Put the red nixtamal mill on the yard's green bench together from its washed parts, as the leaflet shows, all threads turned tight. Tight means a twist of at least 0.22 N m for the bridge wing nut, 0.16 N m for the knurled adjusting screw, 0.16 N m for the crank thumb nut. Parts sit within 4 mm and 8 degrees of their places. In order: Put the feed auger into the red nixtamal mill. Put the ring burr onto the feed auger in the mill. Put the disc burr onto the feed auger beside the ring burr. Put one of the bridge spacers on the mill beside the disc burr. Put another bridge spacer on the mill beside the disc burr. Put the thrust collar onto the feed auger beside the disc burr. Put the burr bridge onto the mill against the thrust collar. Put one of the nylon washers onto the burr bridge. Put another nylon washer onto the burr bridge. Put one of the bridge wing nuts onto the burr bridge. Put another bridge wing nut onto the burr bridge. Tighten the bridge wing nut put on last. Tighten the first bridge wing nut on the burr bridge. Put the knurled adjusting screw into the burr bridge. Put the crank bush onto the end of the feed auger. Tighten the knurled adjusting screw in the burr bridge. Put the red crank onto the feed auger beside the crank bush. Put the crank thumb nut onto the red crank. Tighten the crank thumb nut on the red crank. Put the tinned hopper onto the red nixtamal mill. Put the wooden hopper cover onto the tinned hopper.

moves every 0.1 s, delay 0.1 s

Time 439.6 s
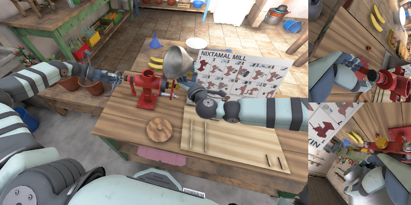C555 R533578354500450587456578545055t513504605i518566605m504578605r490583602e600547277 L455607369597500477488415448044t513489605i517432605m503432605r489432602e391562296

R474500502494496518500
R474499501494496518500
R474499501494497517500e491516512
R475498501493497517500e491516511
R476498501493497518500e489517511
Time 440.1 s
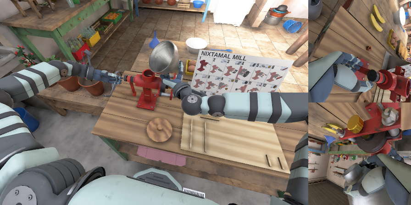C555 R517579356510463592428561532055t514504605i518566605m504577605r490583602e593554285 L455607369597500477488415448044t513489605i517432605m503432605r489432602e391562296

R476497500493497518500e492524510
R476498500493497517500e491531510
R477497500493498517500e492536509
R478496499493498517500e489538508
R478497499493498517500e486539507
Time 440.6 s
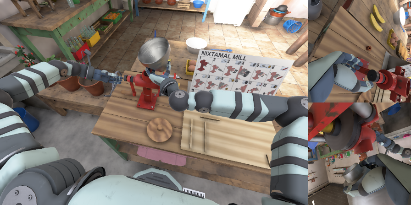C555 R505579358514478597411540522055t515504605i518566605m504577605r490583602e590566289 L455607369597500477488415448044t513489605i517432605m503432605r489432602e391561296

R478496499493497517500t499535493i500481496m499489499e484538505
R478497500492497517500e480538504
R480499500493498516500e479537502
R485508499495499512500e483532499
R491514498498499507500e489525497
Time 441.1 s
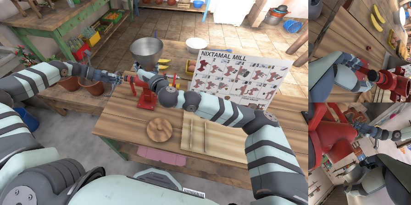C555 R493579359514497599402513515055t515504605i518566605m504577605r490583602e581587292 L455607369597500478488415448044t513489605i517432605m503432605r489432602e391562296

R497509498
R500502498500500501500
Rt497535493r500496500
hold
R502499498499499500500
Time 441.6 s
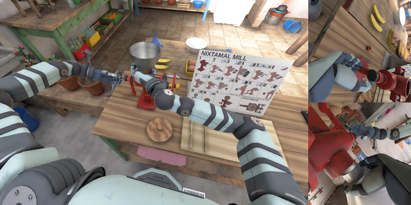C555 R491583359514501599401507514055t515504605i518566605m504577605r490583602e578593291 L455607369597500477488415448044t513489605i517432605m503432605r489432602e391562296

R506500498495499499500m500489499r500494501e499510496
R510501499493500498500e497516495
R507500499495500499500
R503499498
hold
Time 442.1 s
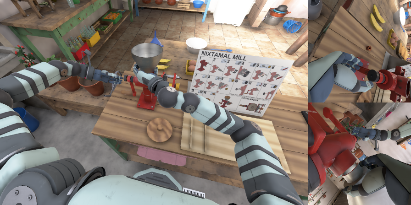C555 R494584359514508599401510513055t513504605i518566605m504577605r490583602e578598289 L455607369597500477488415448044t513489605i517432605m503432605r489432602e391562296

hold
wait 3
R502498498
hold
hold
R501500499501500501500
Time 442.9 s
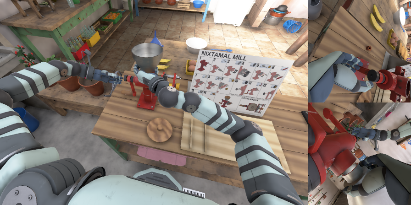C555 R494584358513508599401510513055t513504605i518566605m504577605r490583602e578598289 L455607369597500477488415448044t513489605i517432605m503432605r489432602e391562296

R500501500501500502500r499495500e497509497
R500503499e495512496
R500503499e496509497
R501501500e498505498
R501501501501500500500
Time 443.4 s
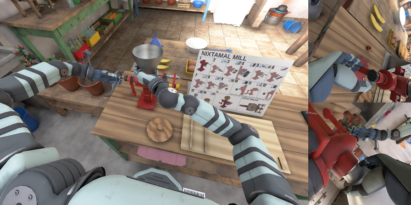C555 R494586359513508599401508513055t513504605i518566605m504577605r490583602e577601288 L455607369597500477488415448044t513489605i517432605m503432605r489432602e391562296

R501501500504500500500
R501503498507500500500
R501504496507500499500
R501504497506501499500
R501502498t498535493r500494501
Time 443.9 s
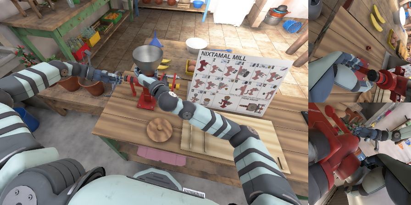C555 R494588359513499599401508513055t513504605i518566605m504577605r489583602e578603286 L455607369597500477488415448044t513489605i517432605m503432605r489432602e391562296

hold
hold
hold
Rt498518499i500490499m500494500r500497500
R500500498t501500500i500499500m500499500r499500500
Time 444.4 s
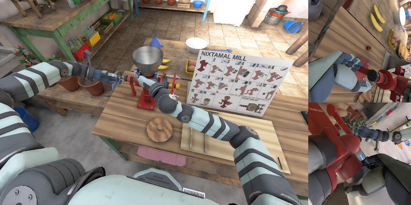C555 R494588359514498599401507514056t513504605i518566605m504577605r490583602e578603286 L455607369597500477488415448044t513489605i517432605m503432605r489432602e391562296

Rt500499500i500501500m500501500r500501500
Rr500501500
Rt498501500i500501500m500501500r500502500
Rt498500500i500501500m500501500
Rt498497500i500506500m500505500r500505500
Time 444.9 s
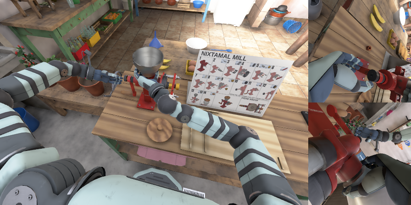C555 R494589359514498599401507514060t515501604i518568605m504579605r490585602e578603286 L455607369597500477488415448044t513489605i517432605m503432605r489432602e391562296

Rt497494500i500514500m499510500r500505500
Rt497491499i499519499m499510500
Rt497490498i499521496m499506500
Rt499494498i499511497
Rt500498500i500502500
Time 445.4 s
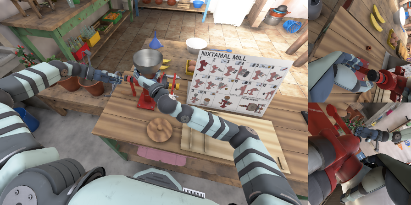C555 R494588359514498599401507514080t512488603i518593603m503590605r490590602e578603286 L455607369597500477488415448044t513489605i517432605m503432605r489432602e391562296

Rt501501500i500497501
Rt501502501i500497501
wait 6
Lt500501500i500499501
Lt500505500i501494501m500496501r500505499
Lt500513500i501488500m501489501r501519490
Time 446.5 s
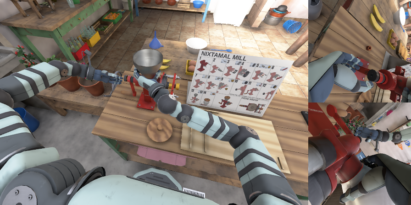C555 R494589359514498599401508514080t513490603i518590604m503590605r490590602e578603286 L455607369597500477488415448044t513489605i517432606m503432605r489432602e391562296

Lt500518499i502482499m502483501r502533471
Lt500516498i502487498m502483499r502526463
Lt500510498i501492498m501489499r501512466
hold
Li500498500r500500493
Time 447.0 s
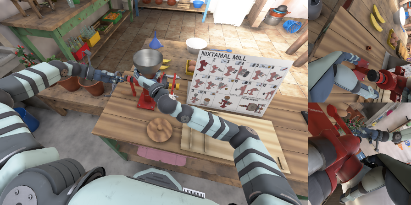C555 R494589359514498599401508514080t513490603i518590604m503590605r490590602e578603286 L455607369597500477488415448081t512509604i520413604m505412605r491466563e391562296

Lr500500498
hold
hold
hold
R499500485 L498503487510502501500t500491501i500503501m500503500
R498500470 L495507475520503502500t500488501i500507501m500507500
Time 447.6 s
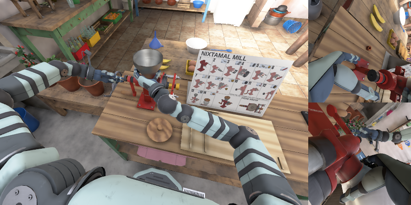C555 R494588359514498599401507514080t513490603i518590604m503590605r490590602e578603286 L455607369597500477488415448081t512510603i520411604m505411605r491466556e391562296

R497499463501499499500 L494507469525505503500t500487501i500509501m500510500
R497498464502499497500 L495507469526507504500t500488500i500510500m500511500
R502495469505497492500 L497508471526509504500t500493500i500510500m500511500
R506491475508495486500 L500508473525510504500t500494500i500510500m500511500
R511486486510493481500 L502507475524512504500t500493500i500501500m500502500
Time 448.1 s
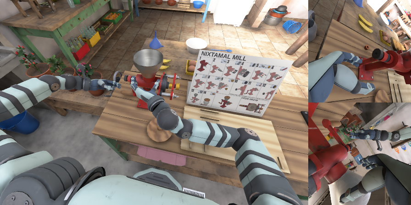C555 R493588343511493599402513512080t513490603i518590604m503590605r490590602e581604285 L452612355594517471484445418056t513493604i520425606m505425605r491466556e382567282

R514484496511492478500 L504506477523514505500t501480498i500506500m500507499r500500498
R516484501512492477500 L506506478522515506500t500499500i500502500m500502500r501500500
R517485503511491477500 L508505480521516506500i500504499m500503500
R519487503511491477500 L509504482520517507500i500501500r500500501
R520489503510491477500 L511503483520518508500
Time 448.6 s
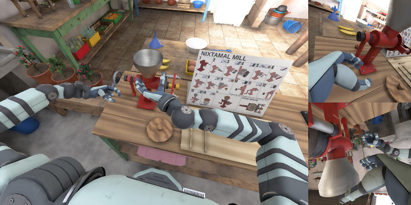C555 R498579340489472595413550505080t513490603i518590604m503590605r490590602e595588284 L453617342582540460465480409040t513485604i520432605m505432605r492466555e379571275

R521491503510491476500 L513502484519519509500
R522492503510491476500 L513503485518519509500
R524493503509491476500 L513503485518519508500
R526494504509491476500 L513503484518519508500
R527495504508491476500 L515502484518519508500
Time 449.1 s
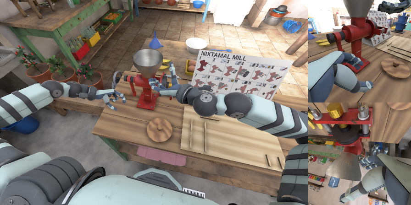C555 R509574341459467585443582505080t513490603i518590604m503590605r490590602e606571276 L459620334558567454436503423044t512489604i520432606m505433605r492466556e380568279

R529496503508491476500 L517502485518520507500
R531498504507490476500 L520501485517520506500e510491516
R533499504506490475500 L523500485516521506500
R536500504506491475500e508488486 L525500485516522506500
R539500504505491475500 L527499485516522505500
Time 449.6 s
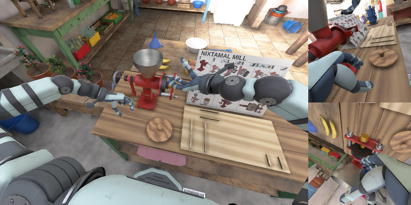C555 R525573344430484570489599512080t513490603i518590604m503590605r490590602e614559265 L469622326530588463409514460044t512489604i520432606m505433605r492466556e386561288

R542502503503490475500 L530498486515523504500
R545503502502490475500 L531497486513523503500
R550504501501490475500 L533497486512524503500
R553505500499491475500 L535496487512524503500
R554505499498492477500 L537495488512524503500
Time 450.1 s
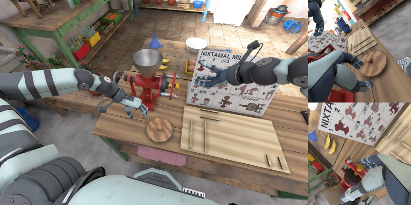C555 R547576345419514557529594518080t513490603i518590604m503590605r490590602e616552260 L483621319512597477401513502044t512489604i520432606m505433605r492466556e397551300

R554506497497492480500e498490497 L537496487512524502500
R554507495496493482500e498489496 L536497487512524502500
R553507493495494485500e496482494 L534499488511523502500
R553506491494494488500e495479492 L523511491508516502500
R553507489494495490500e495480493 L512522495504509501500
